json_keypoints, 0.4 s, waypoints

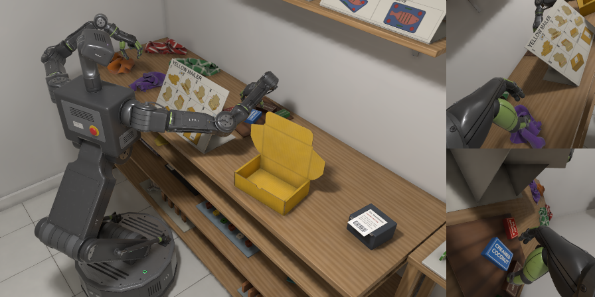R 569 -443 946, 41 -2 -91, 5 100 1, 77, tips 15 1 124, 24 93 126, 7 93 125, -9 40 65, -21 39 60. L 496 196 1077, 6 -11 -99, -54 83 -13, 40, tips 15 -19 124, 23 -74 125, 7 -74 125, -10 -40 66, -21 -39 60. Base. Camera -1031 -1148 2022, 70 38 -61, 47 -88 0
{"right": {"points": [519.9, -441.3, 1055.5, 566.5, -491.8, 945.7, 571.7, -394.7, 946.3], "thumb": [15.1, 0.7, 124.5], "index": [23.8, 92.9, 125.6], "middle": [6.6, 93.0, 125.2], "ring": [-9.5, 39.8, 65.5], "little": [-21.4, 39.0, 59.7]}, "left": {"points": [488.5, 209.6, 1195.6, 480.3, 220.9, 1072.8, 512.2, 171.1, 1080.5], "thumb": [14.6, -19.4, 124.2], "index": [23.5, -73.9, 125.1], "middle": [6.6, -74.3, 125.1], "ring": [-9.8, -40.2, 66.1], "little": [-21.0, -38.8, 59.8]}, "base": [0.0, 0.0, 0.000]}

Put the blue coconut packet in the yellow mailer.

{"right": {"points": [523.8, -433.9, 1003.9, 570.4, -484.3, 894.1, 575.6, -387.4, 894.8], "thumb": [15.1, 2.2, 124.5], "index": [23.7, 91.5, 125.6], "middle": [6.5, 92.5, 125.2], "little": [-21.0, 39.1, 59.2]}, "left": {"thumb": [14.7, -19.2, 124.2], "index": [23.4, -73.9, 125.0], "ring": [-9.8, -40.2, 66.2], "little": [-21.6, -38.8, 60.0]}, "base": [0.1, 0.1, 0.000]}
